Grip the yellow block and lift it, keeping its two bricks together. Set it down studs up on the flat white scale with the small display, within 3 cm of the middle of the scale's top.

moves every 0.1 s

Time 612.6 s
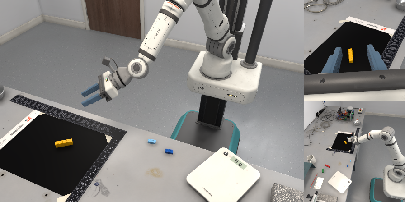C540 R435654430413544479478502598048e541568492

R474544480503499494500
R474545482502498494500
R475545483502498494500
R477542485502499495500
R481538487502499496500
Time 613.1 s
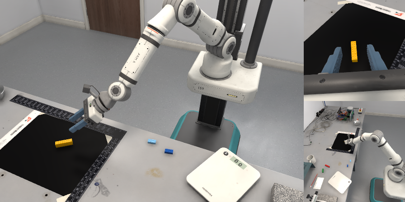C540 R421678421418554480476500597048e525586480

R486529491
R491519495
R496510498
hold
hold
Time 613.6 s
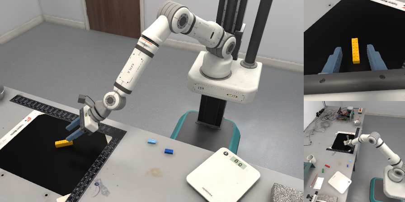C540 R418686419419555480476500597048e520594477

hold
hold
R496504500
R492510499
R488516498
R486517496500500500489
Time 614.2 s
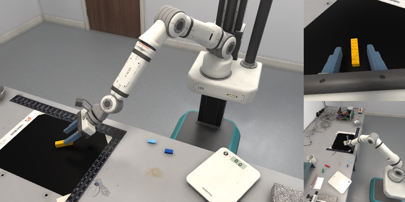C540 R414691418419555480476500597048e517598476

R487517497
R489515497499500500476
R492510498
R495506499500499500500
R498503499
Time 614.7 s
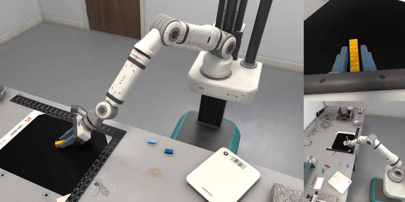C540 R409697417419555479475500597024e513605475

hold
hold
R500499500500500500476
hold
hold
hold
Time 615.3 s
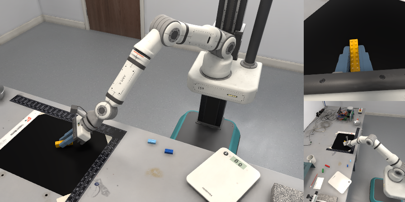C540 R409697417419555479475500597015e513606475

hold
hold
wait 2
R502493500
R506485499
R517476496
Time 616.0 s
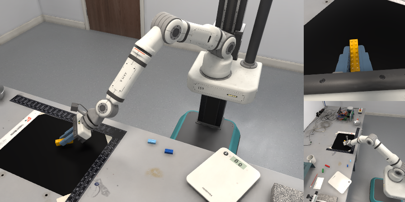C540 R411693417419555479475500597015e514604475

R530472492500499500500
R541473489500496500500
R547478488500494500500
R550483486500492500500
R552487485500491500500
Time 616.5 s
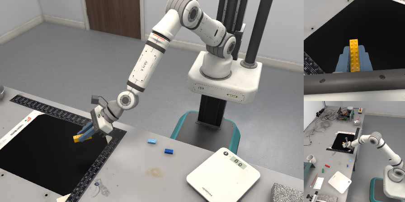C540 R434681410421555471465500594015e527587476

R552489485500490499500
R552491485500490499500
R553493485500490500500
R554494484500490500500
R553495484500490500500
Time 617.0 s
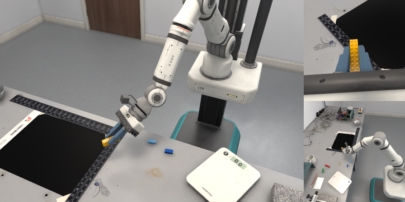C540 R460677402427555459451500587015e541577476

R553496485500490499500
R554497485500490499500
R554497484500490500500
R554499484500489500500
R554500485500489500500
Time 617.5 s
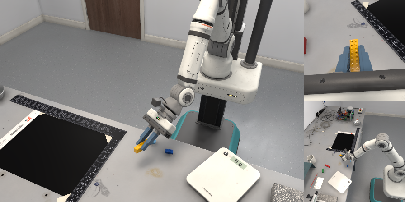C540 R492675392437555445434500575015e554571476

R554501485500490500500
R554501485500490500500
R553502485500490500500
R553503485500490499500
R554505485500490499500
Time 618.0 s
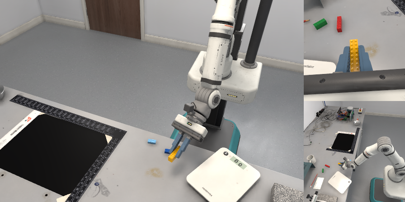C540 R520677384449555434421500562015e565569474

R554506485500490500500
R554508485500490500500
R553510486500491500500
R550513487500493500500
R546516488500496500500
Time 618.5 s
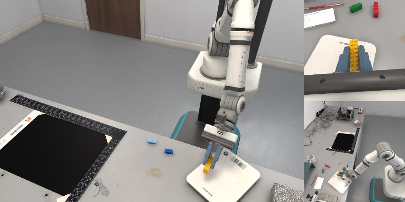C540 R548682376459555428413500549015e576571469

R537518490500498500500
R527518493
R515516496
R506511498
R502506500
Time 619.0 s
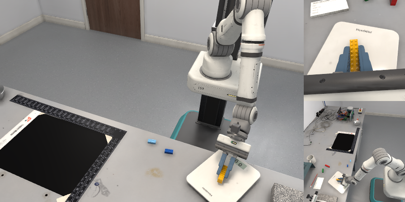C540 R558690373459555427413500549015e583577462

hold
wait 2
R500501500
R500503500
R500504500
R500505500
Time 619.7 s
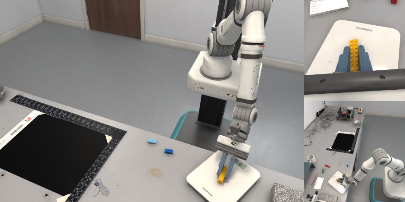C540 R559691373459555427413500549015e583578461

R500505500
R500505500
R500500500
hold
hold
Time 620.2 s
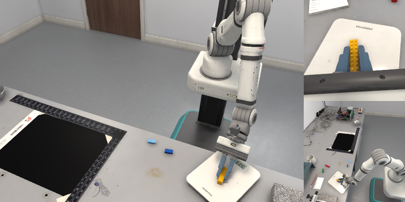C540 R559693373459555427413500549015e583579460

hold
hold
hold
R500500500500500500513
hold
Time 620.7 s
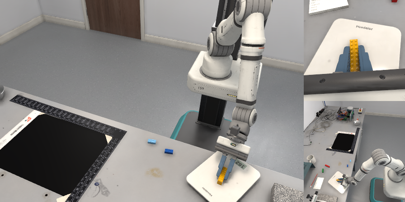C540 R559693373459555427413500549015e583579460

hold
hold
R500499500500500500513
R500493501
R501485503500500500517
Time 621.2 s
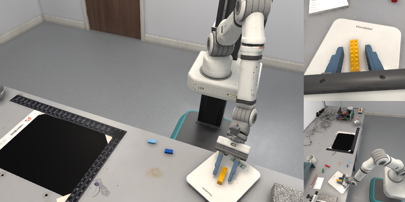C540 R559692373459555427413500549041e583578461

R505474510
R509465517500500500516
R512463522
R512468523
R509479518
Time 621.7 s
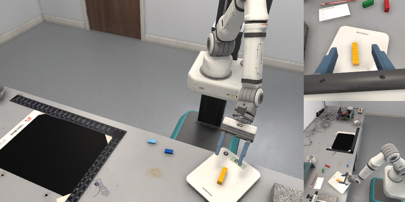C540 R563675382460555427412500548066e585566476

R506487512
R503494506
hold
hold
hold
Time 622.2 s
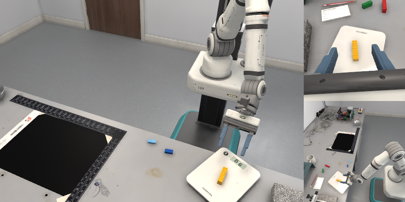C540 R565672385459555427413500549066e586563480

hold
hold
hold
hold
hold
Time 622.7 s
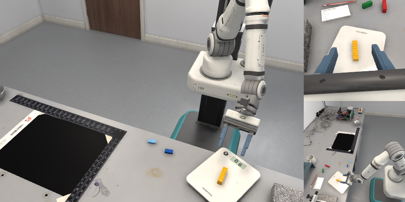C540 R565672385459555427413500549066e586563480

done
